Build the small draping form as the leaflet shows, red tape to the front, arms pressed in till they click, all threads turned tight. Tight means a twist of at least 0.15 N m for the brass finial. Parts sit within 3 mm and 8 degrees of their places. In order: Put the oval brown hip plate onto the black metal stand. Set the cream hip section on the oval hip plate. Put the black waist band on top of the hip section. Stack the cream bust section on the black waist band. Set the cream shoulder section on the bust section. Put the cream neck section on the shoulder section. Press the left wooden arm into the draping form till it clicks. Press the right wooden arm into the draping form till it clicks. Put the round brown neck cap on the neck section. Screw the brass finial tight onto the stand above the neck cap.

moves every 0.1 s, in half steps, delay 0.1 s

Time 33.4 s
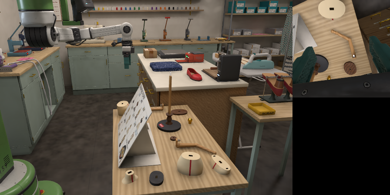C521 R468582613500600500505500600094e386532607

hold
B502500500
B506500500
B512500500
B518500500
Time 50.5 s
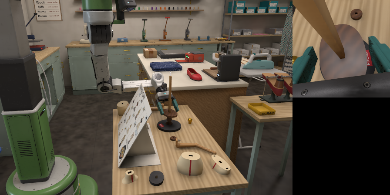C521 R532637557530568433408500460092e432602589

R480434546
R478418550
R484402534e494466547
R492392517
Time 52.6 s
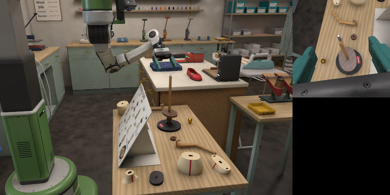C521 R529575561530568433409500459092e441579610

B501456500
B501449501
B501444501
B501440501
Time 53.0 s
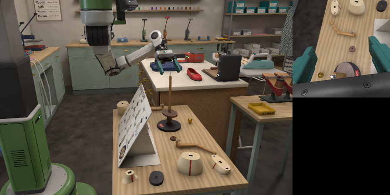C521 R532575536530568433409500459092e445579589

B500438501
B500437501
B501439501
B501443501
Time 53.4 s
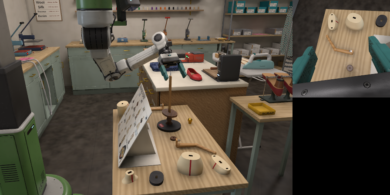C521 R536575512530568433409500459092e448579562

B501449501
B501456501
B500464500
B500473500
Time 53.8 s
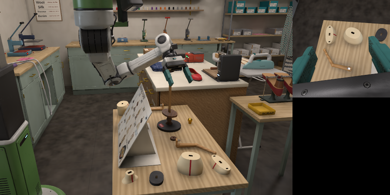C521 R538575493530568433409500459092e451579542

B500483500
hold
hold
hold
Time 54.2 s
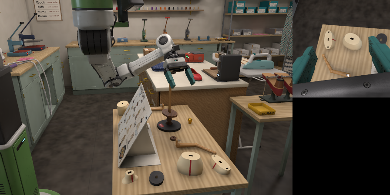C521 R539575489530568433409500459092e451578538

hold
hold
R499502498500502500500
R499514491507514503500
R499528484515526505500
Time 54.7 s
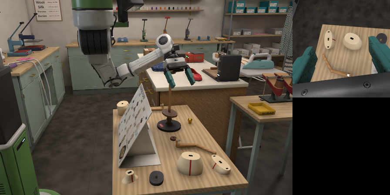C521 R539576488527569433407500462092e453578539

R501542476522540505500
R501552471528550506500
R501556471531556504500
R501556471532556501500
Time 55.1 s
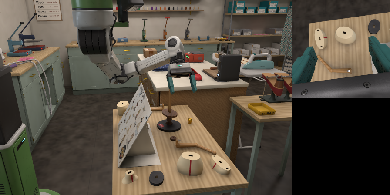C521 R539585483506580440400501491092e466572542

R503556472529554498500e571466504
R506556472529554493500
R506556472526556493500
R507556470522558491500
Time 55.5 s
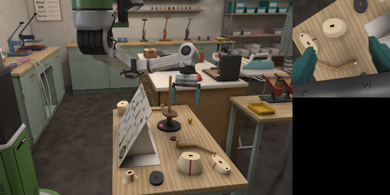C521 R540598477487591461405501532092e481566541

R509556469515560490500
R507558467507562496500
R508558464499562503500e556498469
R505556464494560509500e557500464
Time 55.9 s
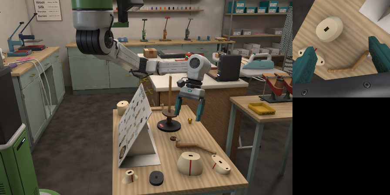C521 R542612469475594478433500575092e494565535

R505552466491558515500e560504457
R502550466488558522500e569494452
R503550467488556526500e577484446
R502548470491556527500e579486434
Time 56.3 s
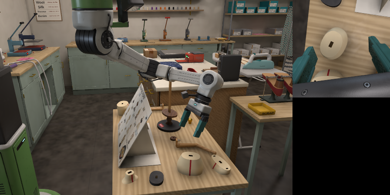C521 R542622463456589485466499594092e509564525

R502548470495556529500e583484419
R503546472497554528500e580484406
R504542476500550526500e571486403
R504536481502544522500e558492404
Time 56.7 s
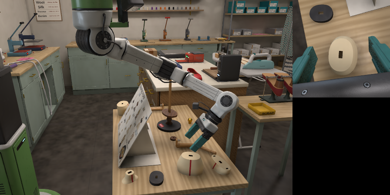C521 R543632457436576504506500600092e525561506

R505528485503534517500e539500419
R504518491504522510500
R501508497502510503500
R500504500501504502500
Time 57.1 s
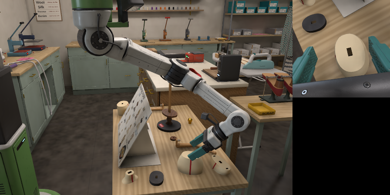C521 R544637454430569520528500596092e531561493

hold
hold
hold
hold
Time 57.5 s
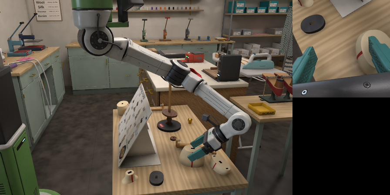C521 R544638454430568521529500596092e531561493

hold
R505498518500498500500
R512498537500496500500
R519500559500494500500
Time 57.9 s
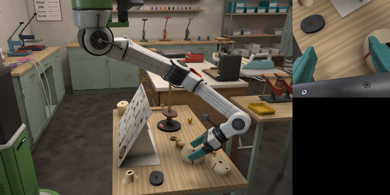C521 R545637458430568520527500596092e530561495

R521500567500494500500
R521500567500494500500
R519498559500494500500
R513498544
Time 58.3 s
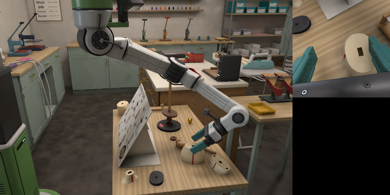C521 R550638472429568516523500597092e529560500

R509498530
R505500516
R502500506e501492502
hold
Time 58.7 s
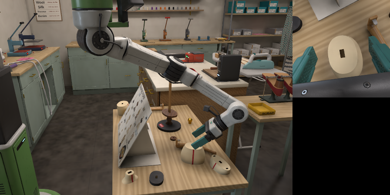C521 R551637476429568516522500598092e528559501

R499498498500498500500
hold
R500502500
R497518499
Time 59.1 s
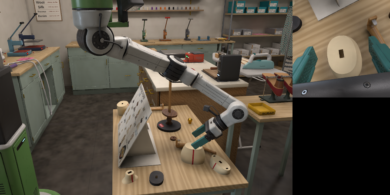C521 R551637476428568516521500598092e529559501

R496538500
R494556502500498500500
R494566502
R494564499500498500500
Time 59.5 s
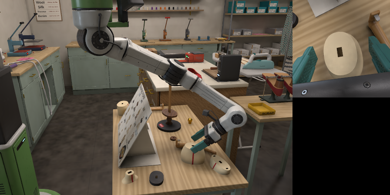C521 R550648476428568515520500598092e528565496

R497554499
R498538501
R500526500501500497500
R500514500
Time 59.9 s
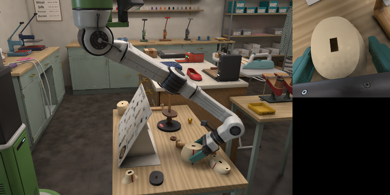C521 R549657476428568514520500598092e527570489

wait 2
R500498500500500500460
R500498500500500500460
R500498500500500500460
hold
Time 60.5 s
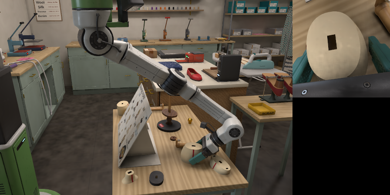C521 R549658476428568514520500598092e527570489

hold
R499500498500500500460
R500500500500500500490
R500500500500500500490
R500500500500500500490
hold
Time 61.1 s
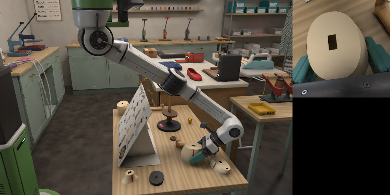C521 R549658476428568514520500598081e527570488

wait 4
R499478498
R499452498e504468544
R501422502
R500406500
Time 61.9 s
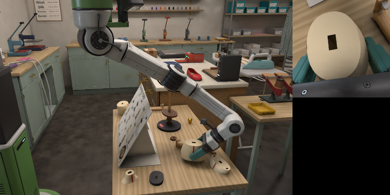C521 R549649476429569515520500598081e528565497

R500398500
R500396500e507434548
R500396500e513418539
R500396500e513414532
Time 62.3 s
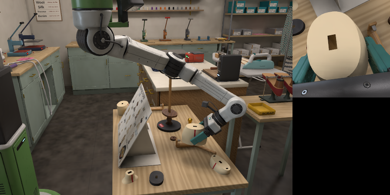C521 R549627476429569515520500598081e529551508

R498398501e511410529
R500398500e506416525
R500396500e505416518
R499396498e505414511
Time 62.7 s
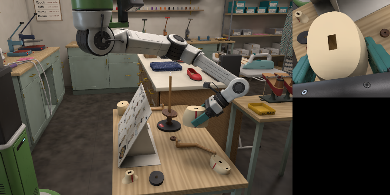C521 R549603476429569514520500598081e530532513

R499398498e503408508
R500400500e497418507
R500410500e493434507
R500422500e494442502
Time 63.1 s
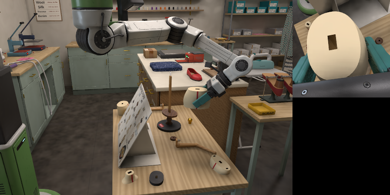C521 R549583476429569514520500598081e530515515

R500442500e495446496
R500458500e497458495
R500480500e500480496
hold
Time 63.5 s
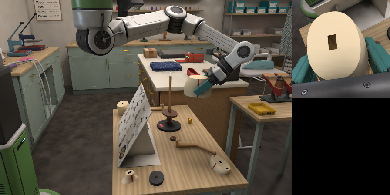C521 R549576476429568514520500598081e529507514

hold
hold
B499501500
B496506500
B492512500
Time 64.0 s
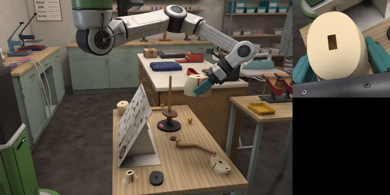C521 R549576477428568514520500598081e528506515

B488518500
B485523501
B482528501
B479533501
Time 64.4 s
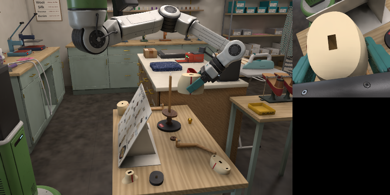C521 R541576487428568514519500598081e520507524

B476537501
B474539501
B473541501
B473542501
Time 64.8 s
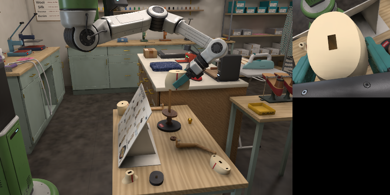C521 R525576505428568514519500598081e506507540

B473541501
B473540501
B475538501
B477535500
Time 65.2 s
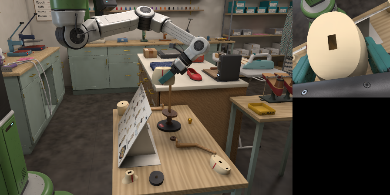C521 R511576521428568514519500598081e492507557

B480531500
B483527501
B486522501
B489516500
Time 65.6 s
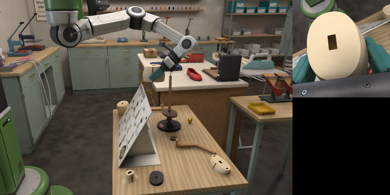C521 R503576530428568514519500598081e483507568

B493509500
hold
hold
hold
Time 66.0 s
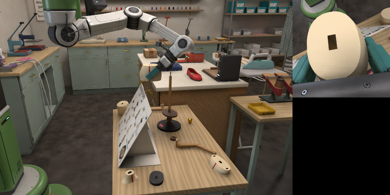C521 R501576532428568514519500598081e481507570

hold
R508496505500512500500
R519492507500528500500
R527488509500542500500
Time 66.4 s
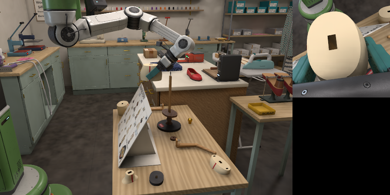C521 R503575533430568520528500596081e482506568

R535488514500550500500e520480457
R538486516500556500500e519476455
R540486515502558499500e515476460
R542486514502558499500e511474465
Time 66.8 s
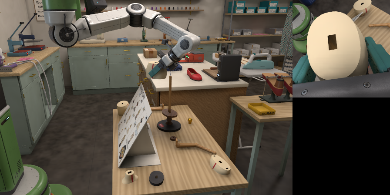C521 R512572537446568549567500574081e486502559

R541486512500556500500e505470471
R537486510500550500500e502472477
R531490509500542500500e500478486
R523492507500532500500
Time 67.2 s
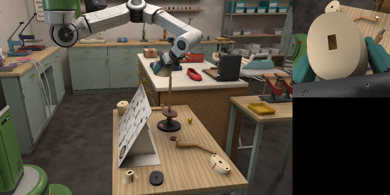C521 R519570539464568563587500550081e487496554

R517494504500522500500
hold
hold
R500498500502500499500
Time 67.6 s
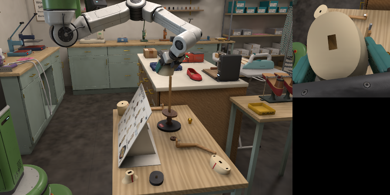C521 R521570539470568567591500541081e486495554

hold
R500498504
R510500524
R522502550
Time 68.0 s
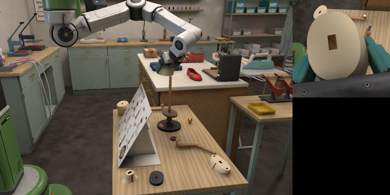C521 R522570541471568567591500540081e486495554

R533504572500502500500
R538504580e490504522
R533504572e492502517
R524506554e496506512
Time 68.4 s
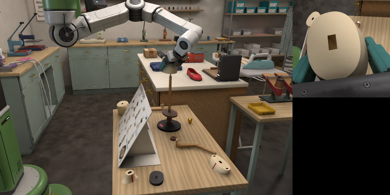C521 R530571558471568567592500540081e484496559

R512514528e498510508
R506522510e504514500
R503528501
R499530498
